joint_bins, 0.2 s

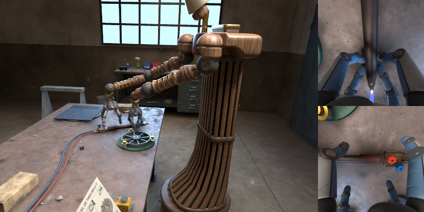R joints 53 63 -95 87 63 -84 69, 701 -321 849, -1 0 -100, 85 -53 -1, 160, tips 0 -92 184, 112 0 178, 0 88 184, -115 0 177. L joints -29 63 -93 51 71 -71 -129, 488 -371 770, -2 -1 -100, 84 -54 -1, 35, tips 0 30 177, 24 -6 176, 5 -25 176, -27 5 175. Torso joints 429. Base. Camera 571 1512 1571, -15 -94 -31, -99 15 3

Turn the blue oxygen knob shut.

128 128 128 128 128 128 128 255 128 125 127 130 128 126 128 132 127 125 128 126 128 128 128 128 128 128 128 26 128 128 128 128 128 128 128 128 128 128 128 128 128 128 128 128
